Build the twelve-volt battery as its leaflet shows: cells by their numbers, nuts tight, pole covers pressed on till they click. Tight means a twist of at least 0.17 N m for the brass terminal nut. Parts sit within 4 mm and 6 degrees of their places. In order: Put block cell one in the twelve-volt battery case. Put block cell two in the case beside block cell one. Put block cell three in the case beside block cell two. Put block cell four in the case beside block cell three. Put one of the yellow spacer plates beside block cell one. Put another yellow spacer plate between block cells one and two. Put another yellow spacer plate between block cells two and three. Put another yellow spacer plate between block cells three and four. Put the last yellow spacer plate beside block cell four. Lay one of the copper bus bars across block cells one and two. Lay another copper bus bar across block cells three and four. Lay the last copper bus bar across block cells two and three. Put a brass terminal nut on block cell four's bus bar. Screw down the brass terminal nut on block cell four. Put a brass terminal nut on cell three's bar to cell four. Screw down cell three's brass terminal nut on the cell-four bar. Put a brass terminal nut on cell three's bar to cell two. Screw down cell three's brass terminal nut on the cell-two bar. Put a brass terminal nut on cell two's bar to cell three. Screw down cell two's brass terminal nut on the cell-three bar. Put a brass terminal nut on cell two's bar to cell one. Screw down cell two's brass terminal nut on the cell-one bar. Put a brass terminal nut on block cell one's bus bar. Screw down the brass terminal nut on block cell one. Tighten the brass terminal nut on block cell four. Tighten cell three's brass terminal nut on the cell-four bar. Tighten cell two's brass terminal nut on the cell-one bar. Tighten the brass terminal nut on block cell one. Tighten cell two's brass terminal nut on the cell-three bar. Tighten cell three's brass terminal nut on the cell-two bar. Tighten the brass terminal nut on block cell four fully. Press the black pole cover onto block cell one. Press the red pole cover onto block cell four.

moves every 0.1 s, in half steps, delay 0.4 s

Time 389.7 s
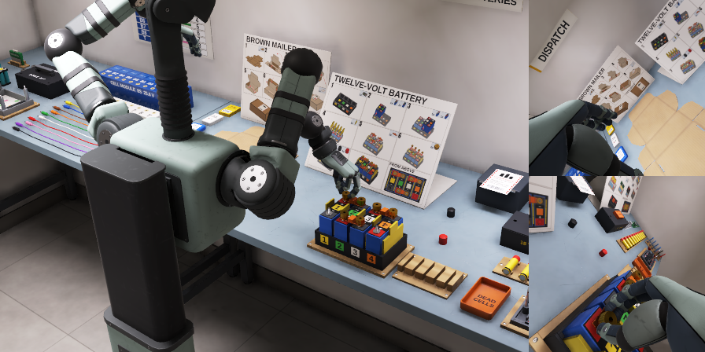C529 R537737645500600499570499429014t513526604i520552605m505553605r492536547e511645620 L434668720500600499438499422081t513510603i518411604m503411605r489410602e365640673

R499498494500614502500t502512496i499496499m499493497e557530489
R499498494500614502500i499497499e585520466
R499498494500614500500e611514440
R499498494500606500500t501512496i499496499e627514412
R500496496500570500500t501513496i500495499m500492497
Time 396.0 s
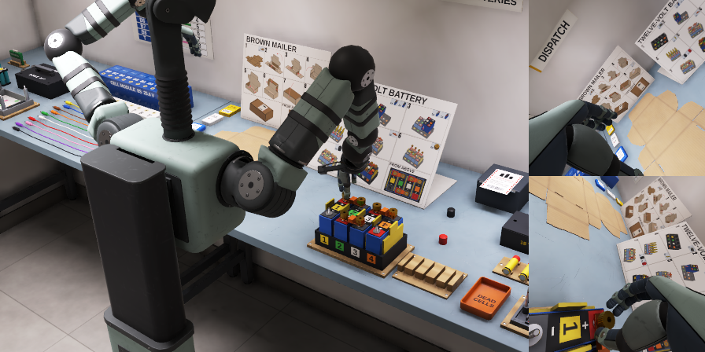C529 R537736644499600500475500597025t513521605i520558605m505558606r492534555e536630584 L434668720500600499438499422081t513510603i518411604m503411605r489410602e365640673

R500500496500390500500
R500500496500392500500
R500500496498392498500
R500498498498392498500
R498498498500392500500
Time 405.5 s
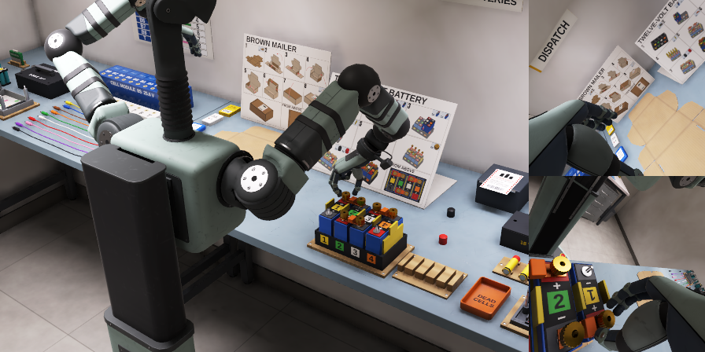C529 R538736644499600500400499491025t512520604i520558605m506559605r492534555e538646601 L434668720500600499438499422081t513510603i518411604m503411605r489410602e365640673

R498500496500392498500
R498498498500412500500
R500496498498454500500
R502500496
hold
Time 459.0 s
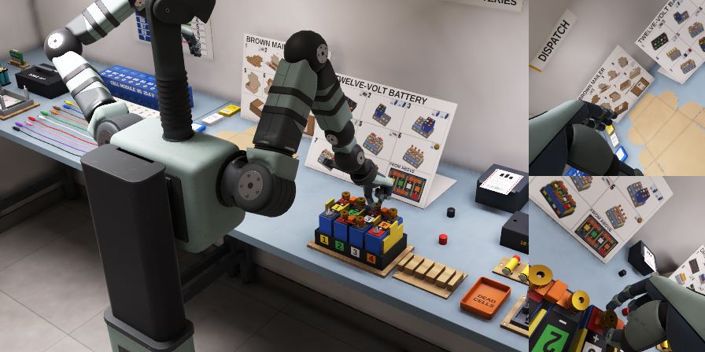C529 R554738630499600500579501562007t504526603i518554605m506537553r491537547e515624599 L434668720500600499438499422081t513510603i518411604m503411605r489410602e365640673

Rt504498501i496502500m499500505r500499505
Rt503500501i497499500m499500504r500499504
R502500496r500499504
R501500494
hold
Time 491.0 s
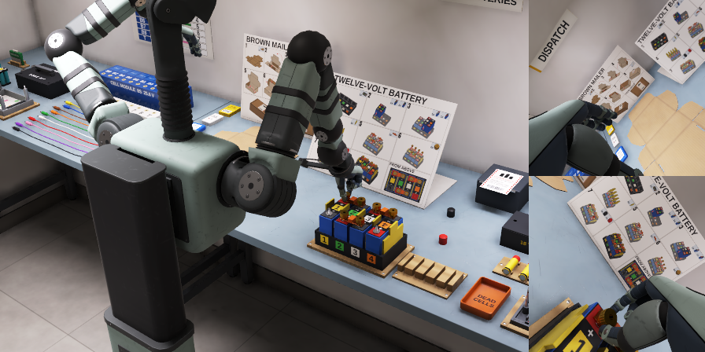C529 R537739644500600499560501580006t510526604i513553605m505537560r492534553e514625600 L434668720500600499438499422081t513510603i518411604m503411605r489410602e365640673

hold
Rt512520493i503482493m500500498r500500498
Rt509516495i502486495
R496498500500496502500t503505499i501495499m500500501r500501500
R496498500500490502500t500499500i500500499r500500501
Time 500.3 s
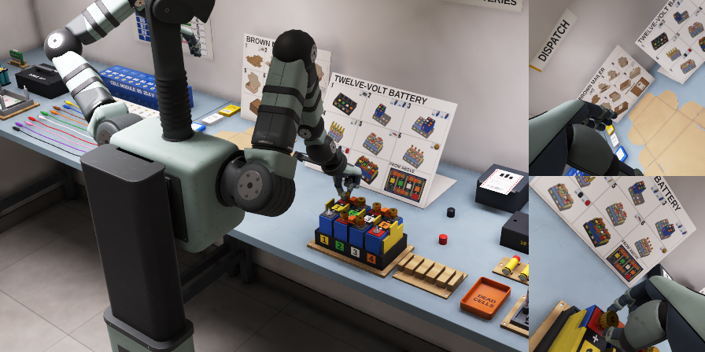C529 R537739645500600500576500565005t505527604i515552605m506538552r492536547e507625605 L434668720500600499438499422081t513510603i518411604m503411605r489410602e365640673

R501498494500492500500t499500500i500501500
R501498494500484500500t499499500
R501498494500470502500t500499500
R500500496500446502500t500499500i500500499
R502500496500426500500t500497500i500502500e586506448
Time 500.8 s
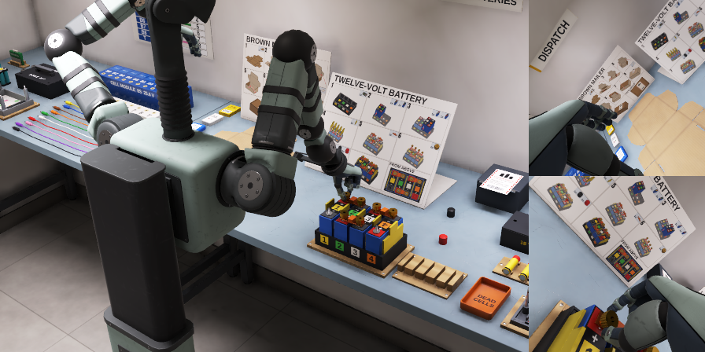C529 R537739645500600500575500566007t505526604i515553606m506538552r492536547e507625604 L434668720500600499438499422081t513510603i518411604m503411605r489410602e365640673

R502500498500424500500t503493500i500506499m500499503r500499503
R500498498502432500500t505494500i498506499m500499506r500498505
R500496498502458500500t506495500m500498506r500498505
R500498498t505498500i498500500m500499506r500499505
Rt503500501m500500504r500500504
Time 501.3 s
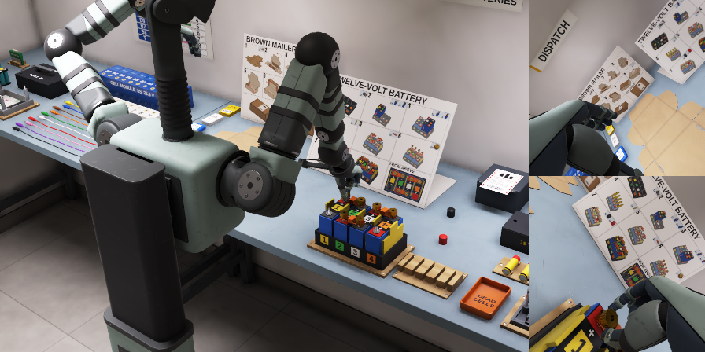C529 R537739644499600499538501592011t506523604i515556606m506538552r492536547e524626594 L434668720500600499438499422081t513510603i518411604m503411605r489410602e365640673

Rm500501503
hold
Rt500501500
Rt500504499i500498500m500500501
Rt500506499i500496500
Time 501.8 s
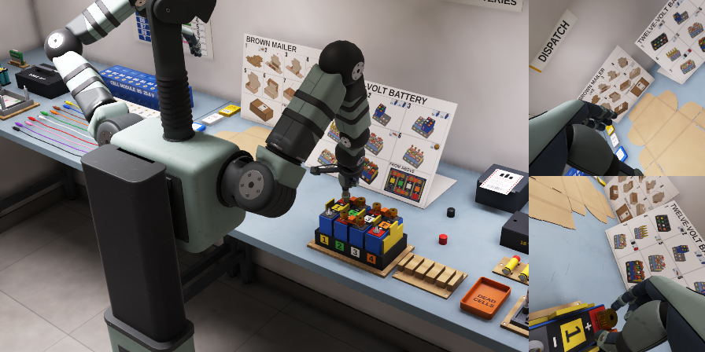C529 R537738644499600500514500599017t512518604i512560605m506536561r492534554e529627590 L434668720500600499438499422081t513510603i518411604m503411605r489410602e365640673

R500500498t500505500
Ri500496500
Rt500503500i500496500
Rt500504500i500496500
Rt500499500i500498500
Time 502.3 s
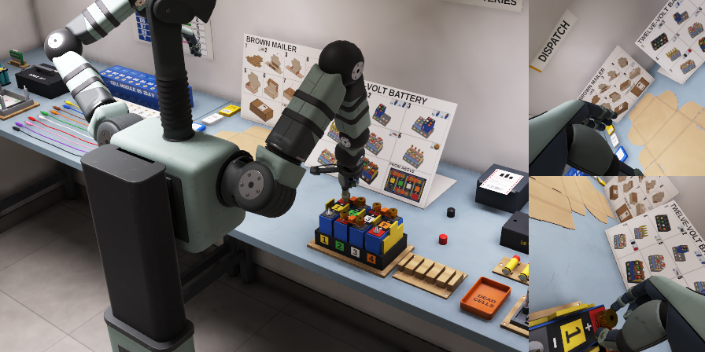C529 R537738644499600500514500599012t512522604i512558605m506536562r492534555e529627590 L434668720500600499438499422081t513510603i518411604m503411605r489410602e365640673

Rt501508498i501493498m500500499
Rt502516495i503485495m500500497r500500498
Rt503522492i504480492
Rt502521492m500500497r500500497
Rt501521492i502480492m500500497
Rr500500498
Ri503480492m500500497r500500498
Rr500500498
hold
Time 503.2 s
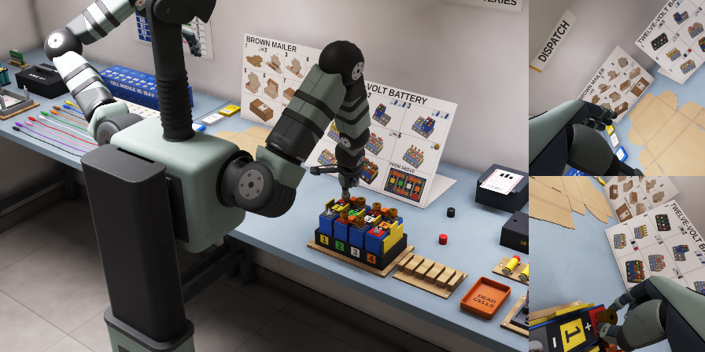C529 R537739644499600500515500599006t514526604i515554605m506536559r492534553e529627590 L434668720500600499438499422081t513510603i518411604m503411605r489410602e365640673

R500498498500514500500m500500498r500500498
R498498498500538500500
R498498498500558500500
R498498498500564500500t503520492m500501499r500501498
R500498498500564500500
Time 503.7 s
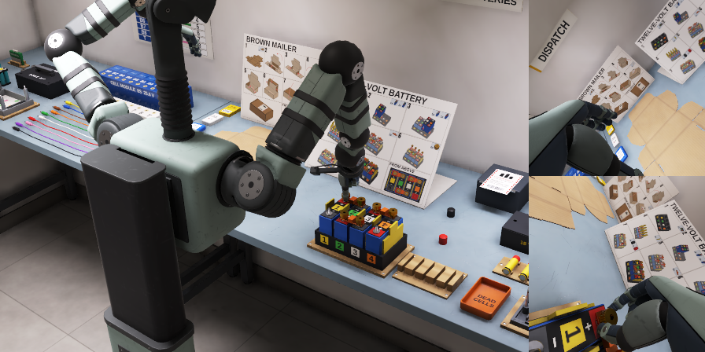C529 R537739644499600500516500599006t514526604i516554605m506536556r492534550e528627591 L434668720500600499438499422081t513510603i518411604m503411605r489410602e365640673

R500498498500564500500t508520493m500501499
R500498498500566500500e443508539
R502498496500566500500t512520493r500501500e472514529
R502498496502552500500e494514519
R502498496502526500500t516520493i499481492
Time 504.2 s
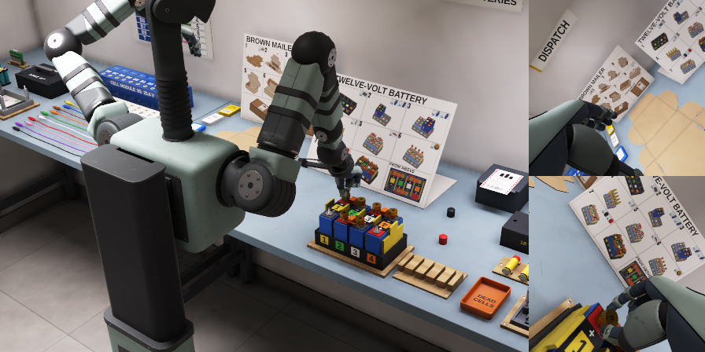C529 R537739644499600499564501577005t508527603i517553605m506537553r492535547e510625603 L434668720500600499438499422081t513510603i518411604m503411605r489410602e365640673

hold
Rt518520492
hold
Rt510511497i499490496
R501498494500498500500t499500500i501500500
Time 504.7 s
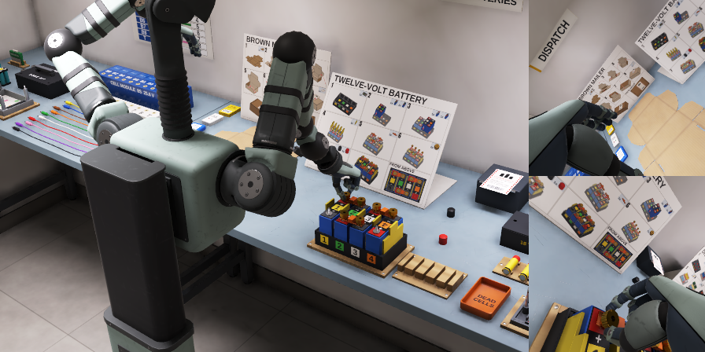C529 R537739645499600500589500545004t504528603i517552605m506538553r492536547e507627607 L434668720500600499438499422081t513510603i518411604m503411605r489410602e365640673

R501498494500492500500
R501496494498486500500t501499500i501501500
R502496496498472500500t501499500
R502496496500456500500i499501500
R502496496502460500500t501495500i500504500
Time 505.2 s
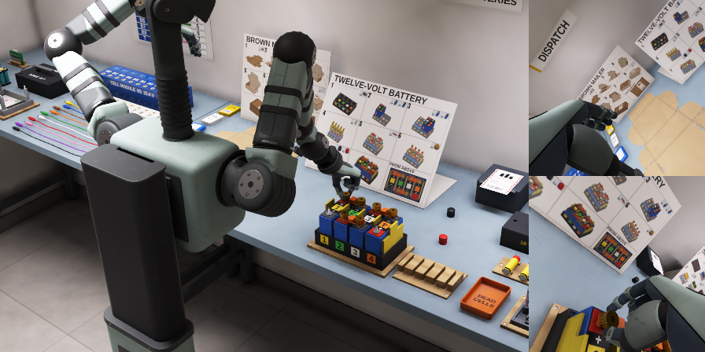C529 R537739645500600500588500547006t503527603i517553605m506538553r492536547e507627606 L434668720500600499438499422081t513510603i518411604m503411605r489410602e365640673

R502496498502478500500t505493501i499507500m500499504r500499504
R500498498t506493501i496507500m500500505r500498505
Rt506496501i497504500m500500505r500498506
Rt504498500i497500500m500500505r500499505
Rm500499504
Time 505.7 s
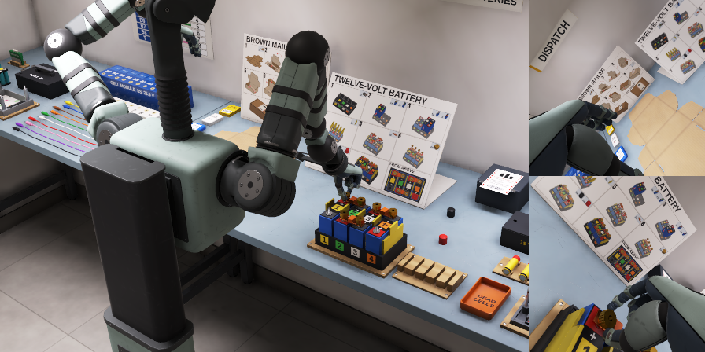C529 R537738644500600500572500570011t504524603i517557605m506538553r492536547e515625600 L434668720500600499438499422081t513510603i518411604m503411605r489410602e365640673

R500496496t502500500m500499504
R500480496
R501462492500496500500
R504456476500478500500
R506462459500456500500
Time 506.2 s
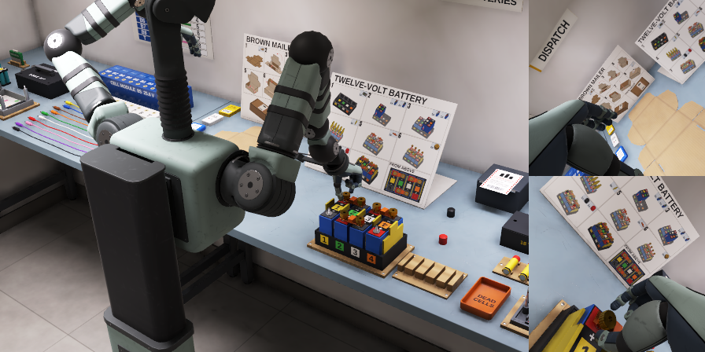C529 R537738644500600500571500571018t511518604i513561605m506536561r492534555e515625600 L434668720500600499438499422081t513510603i518411604m503411605r489410602e365640673

R509474443500438500500
R512484433500428500500
R509498443500438500500
R503508462500454500500
R498508480500474500500
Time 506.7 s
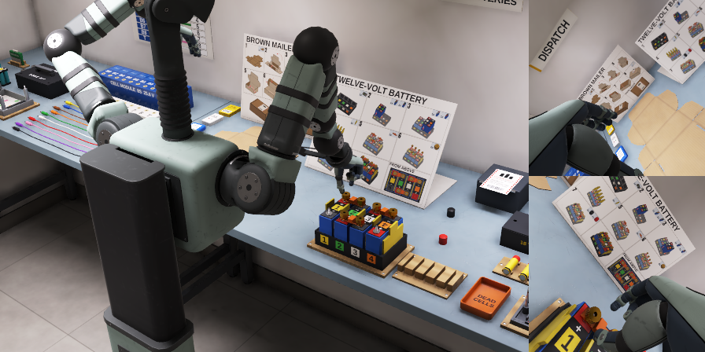C529 R537730640500600500558500581017t512519604i513561605m506536563r492534555e519619587 L434668720500600499438499422081t513510603i518411604m503411605r489410602e365640673

R499502494500490500500
hold
hold
hold
B494500500
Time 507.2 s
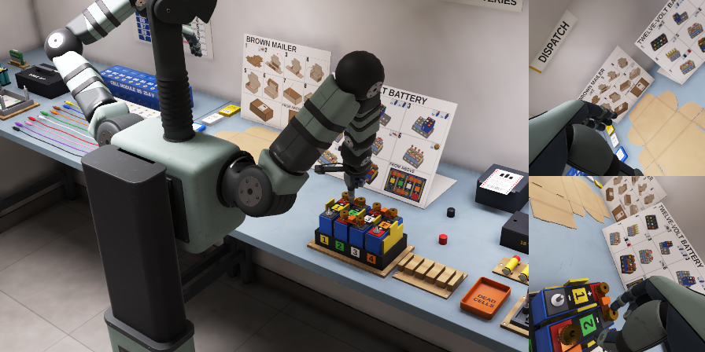C529 R539729628498600501514500599017t512519604i513561605m506536563r492534555e536623563 L434668720500600499438499422081t513510603i518411604m503411605r489410602e365640673

B483500500
B476501500
B481501500
R493496493
hold
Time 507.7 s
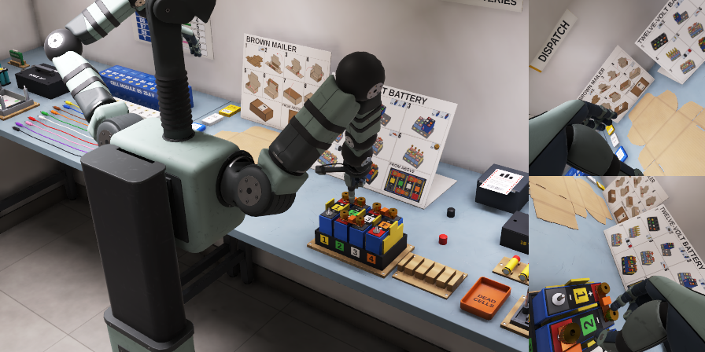C529 R538730628498600500514500599017t512519604i513561605m506536563r492534555e533623560 L434668719500600499438499422081t513510603i518411604m503411605r489410602e363640671

hold
hold
hold
hold
hold
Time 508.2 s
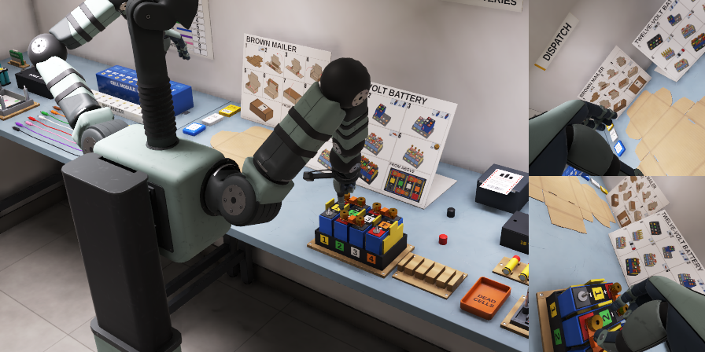C529 R533729622499600501514500599017t512519604i513561605m506536563r492534555e530624557 L428668713500600499438500422081t513510603i518411604m503411605r489410602e360640668

hold
hold
hold
R500514498
R498526496
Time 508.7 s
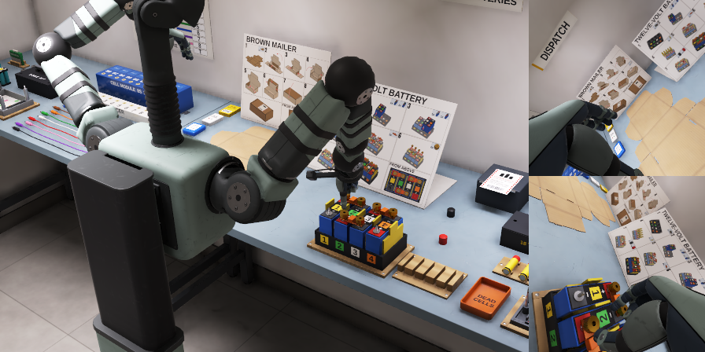C529 R533729622499600501514499599017t512519604i513561605m506536563r492534555e530623557 L428667713500600499438500422081t513510603i518411604m503411605r489410602e360640667

R500532498 L497496494
R502532500
R502528500
R500522498
R498512498
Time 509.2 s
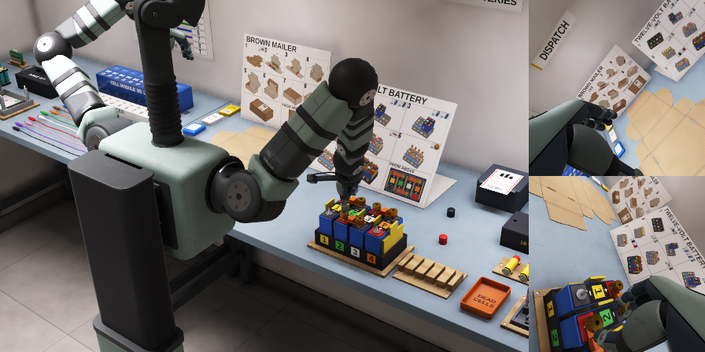C529 R533732623498600500514500599017t512519604i513561605m506536563r492534555e532625559 L429668714500600499438499422081t513510603i518411604m503411605r489410602e360640668

hold
hold
hold
hold
hold
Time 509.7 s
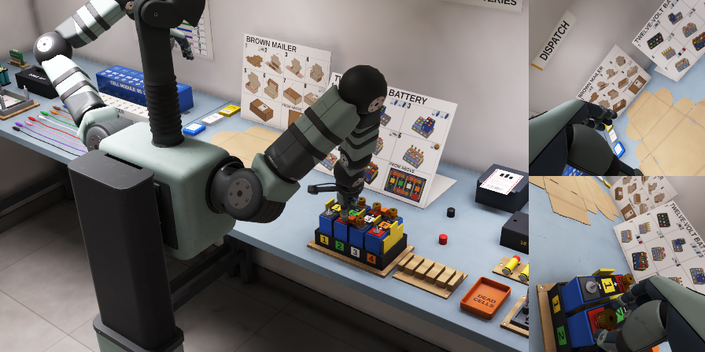C529 R534739623498600500514500599017t512519604i513561605m506536563r492534555e537630562 L429668714500600499438499422081t513510603i518411604m503411605r489410602e360640667

R500498498
hold
R498498498
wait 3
Rt500503500i499497500
R500498496t500504500i499495500
Rt500504500i500495500
Rt500504500i500495500
Rt500504500i501495500
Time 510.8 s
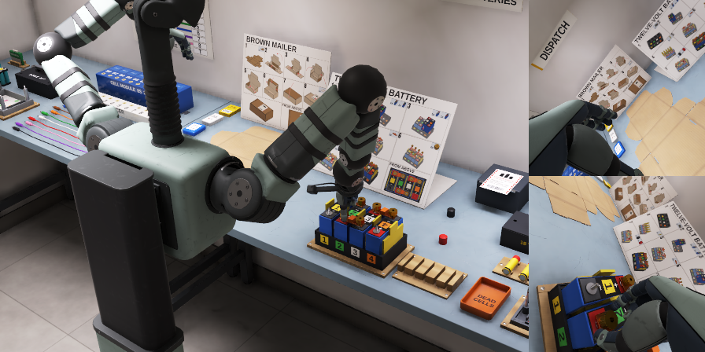C529 R533739623499600500514500599016t512519604i513560605m506536563r492534555e536630562 L429668714500600499438499422081t513510603i518411604m503411605r489410602e360640667

Rt500499500i500495500
Rt500503499i500496499
R500500498500504500500t501512497i502488496m500500498r500500499
R500500498500526500500t502520494i503482493m500500497r500500497
R498498498500550500500t502522493i503480492
R498498498500562498500t501515496i502487496m500500497
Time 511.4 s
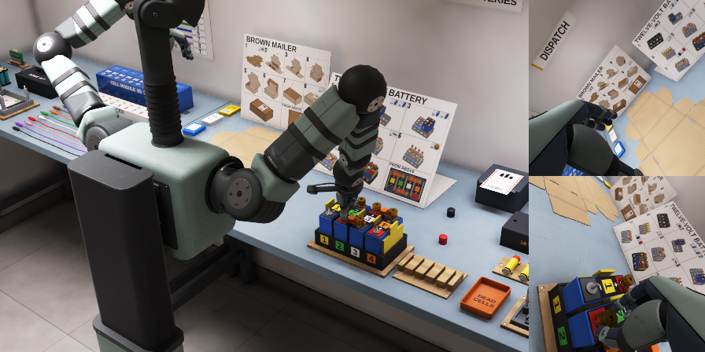C529 R533738623499600501514500599010t512522605i513554606m506536563r492534555e536630562 L429668714500600499438499422081t513510603i518411604m503411605r489410602e360640667

R498498498500564498500t502510497i502490497m500500497r500500498
R498498498500566500500t504511497r500500498
R500500498500566502500t506512496i502489496m500500497r500500498
R500500498500566500500t506514496i501487495r500500498
R500498498502562500500t507517495i502485494m500500497r500500498
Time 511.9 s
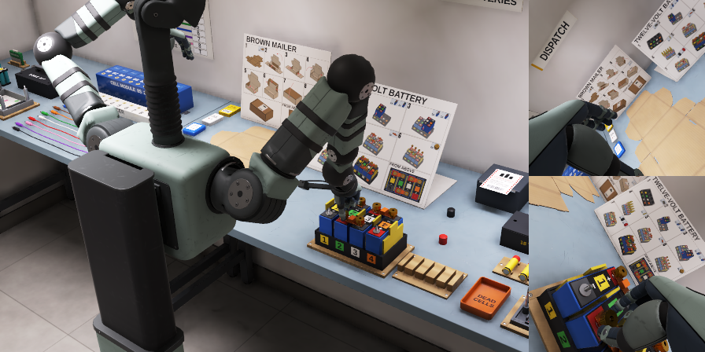C529 R534739623499600500543500590007t511524604i513552605m506536560r492534552e530626572 L429668714500600499438499422081t513510603i518411604m503411605r489410602e360640667

R500498496502540500500t508519494i502483494r500501498
Rt510520493i503482493m500500498
Rt511520493m500501498r500501499
Rr500501499
R500498498500502500500
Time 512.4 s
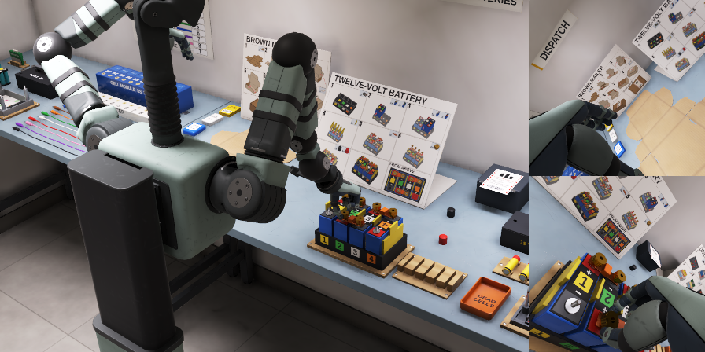C529 R534739623500600500588500548006t507525604i514552605m506536555r492534549e503624597 L429668714500600499438499422081t513510603i518411604m503411605r489410602e360640667

Rt511520493i501482492
R500498498500498500500t506510498i500490497
R500498498500494500500t501500500i501500500
R500498496500488500500t500499500i500501500
R500498496500480500500i500501500
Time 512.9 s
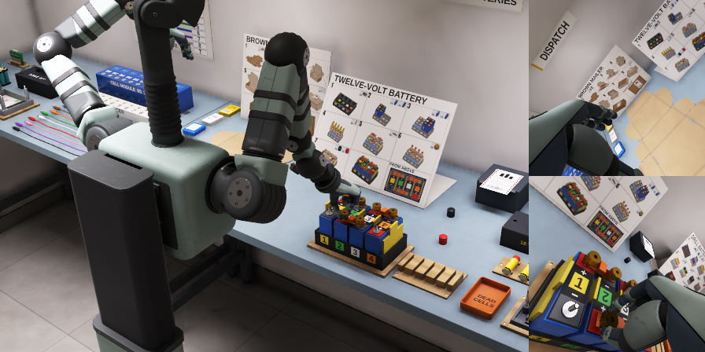C529 R534739623500600500589500545006t508525604i515552605m506537553r492535548e502624597 L429668714500600499438499422081t513510603i518411604m503411605r489410602e360640667

R500500498500466502500t501500500i500501500
R502500498500446502500t500499500
R502500496502434500500t501495500i501505500m500500501r500499501
R504498496502430500500t503494500i499505500m500499505r500499504
R502498496500428500500t504496500i498505500
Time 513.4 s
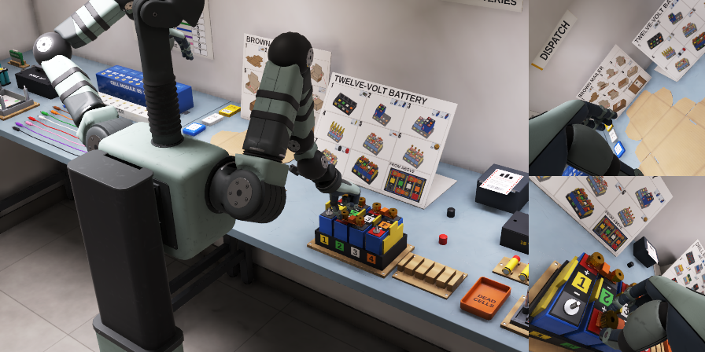C529 R534738623500600499584500554009t508524604i515554605m506537553r492535547e505623595 L429668714500600499438499422081t513510603i518411604m503411605r489410602e360640667

R500498498500436498500i497502500m499500505r500499505
R500498498502462498500t502500501m499500505r500499504
Rr500500504
hold
Rm500500502
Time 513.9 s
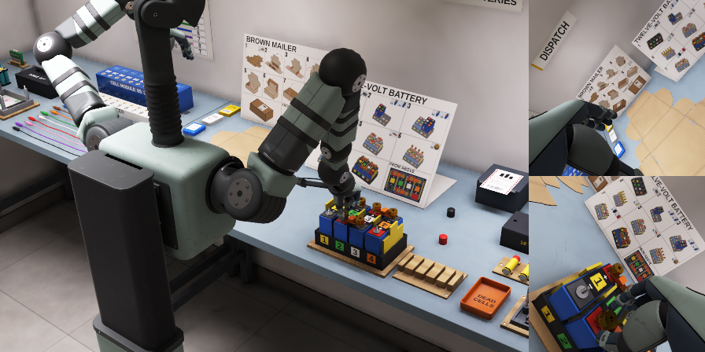C529 R534738623498600500536500593017t511518604i514559606m506536557r492534551e533627567 L429668714500600499438499422081t513510603i518411604m503411605r489410602e360640667

hold
hold
R500500496
R498500496498500500500
R498500496
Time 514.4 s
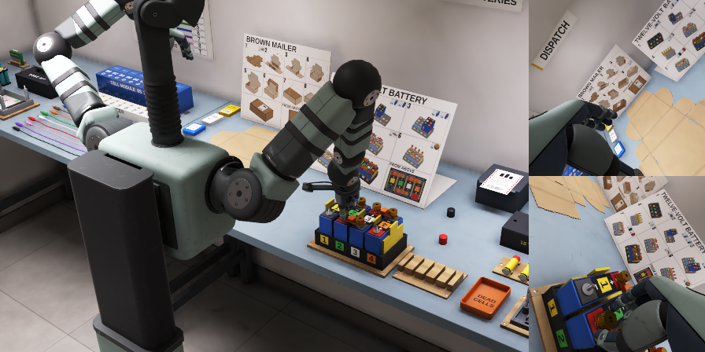C529 R534738623499600501526499597017t512518605i513560606m505536562r492534555e534628565 L429668714500600499438499422081t513510603i518411604m503411605r489410602e360640667

hold
hold
Rt501502500i500499500
Rt501506500i500495500
R500500498i500494500
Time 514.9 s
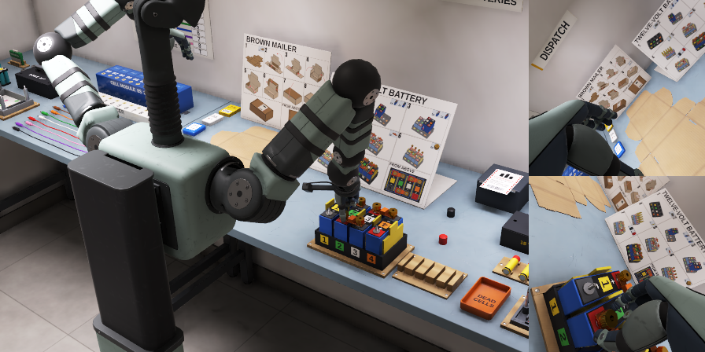C529 R533738623499600500526500597017t512518605i513560606m505536562r492534555e534628565 L429668714500600499438499422081t513510603i518411604m503411605r489410602e360640667

Rt500506500i500494500
Rt500505500i500494500
Rt500506498i500494498
Rt501514495i502486495m500500498r500500498
R500500496502504500500t502521492i503479492m500500497
R500500496502528500500t502522491i504479491r500500497
R500498498500552500500t502522492i504478491m500500497
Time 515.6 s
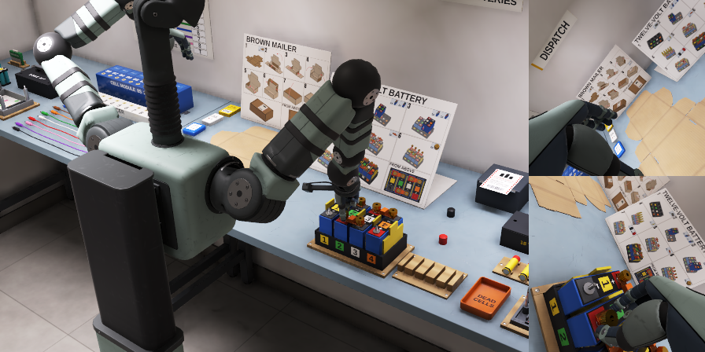C529 R533738623499600500526500597009t513524605i513555606m505536562r492534555e534628565 L429668714500600499438499422081t513510603i518411604m503411605r489410602e360640667

R498498500500562500500m500500497r500500498
R496498500500566500500r500500498
R496498500500566500500t506521492m500500497r500500498
R498498498500562500500
R498498498502540500500t509521492m500500497r500500498
